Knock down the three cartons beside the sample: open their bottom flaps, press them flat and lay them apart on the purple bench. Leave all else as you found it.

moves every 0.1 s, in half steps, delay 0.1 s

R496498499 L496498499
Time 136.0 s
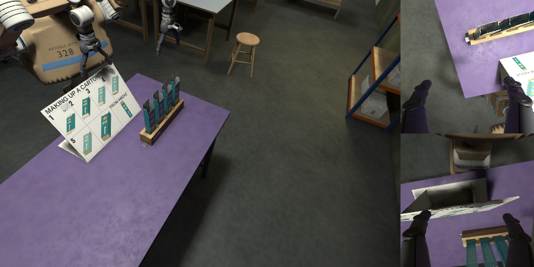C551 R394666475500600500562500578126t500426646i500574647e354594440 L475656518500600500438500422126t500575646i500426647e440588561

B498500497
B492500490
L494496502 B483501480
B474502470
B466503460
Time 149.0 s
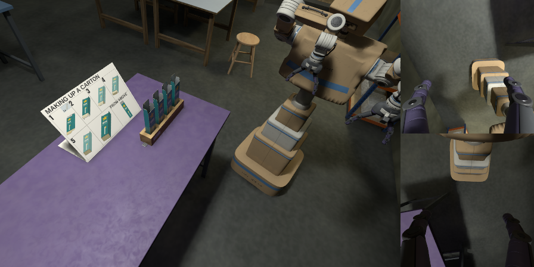C551 R646666475500600500577500436126t500426646i500574647e612594516 L687656394500600500423500564126t500575646i500426647e730588427

hold
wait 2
B501502498
B504504495
B508508490
B512511485
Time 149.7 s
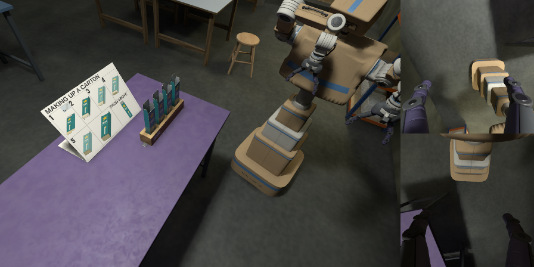C551 R645666474500600500576500435126t500426646i500574647e612594515 L685656392500600500424500565126t500575646i500426647e729588424

B515514481
B518518477
B522521472
B525524468
B529526465
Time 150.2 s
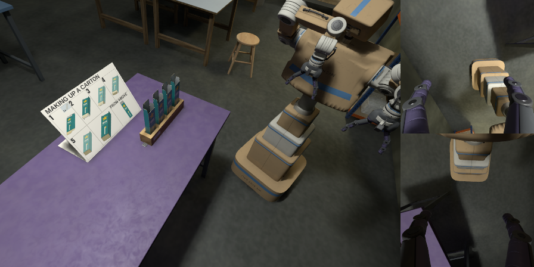C551 R642666464500600500570500428126t500426646i500574647e612594509 L674656379500600500430500572126t500575646i500426647e720588408

B532529461
B534531458
B536534455
B539536451
B542538449
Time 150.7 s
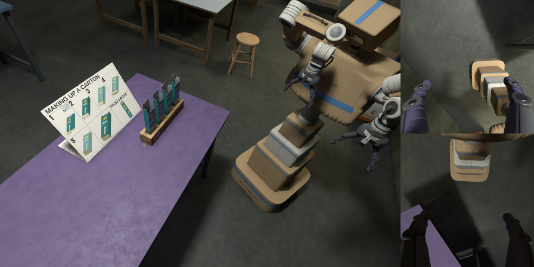C551 R633666449500600500557500418126t500426646i500574647e610594497 L651656359500600500443500582126t500575646i500426647e701588380

B544540446
B546541444
B548543441
B549544440
B550545439
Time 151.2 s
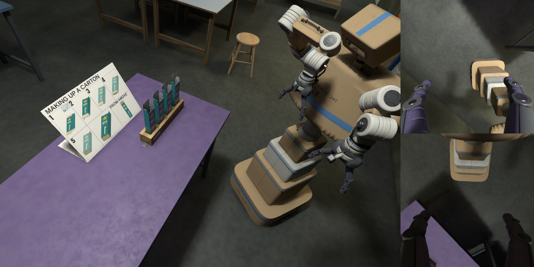C551 R617666430500600500539500408126t500426646i500574647e605594483 L617656339500600500461500592126t500575646i500426647e671588350

B551546437
B552546436
B552546437
B553547436
B552546437
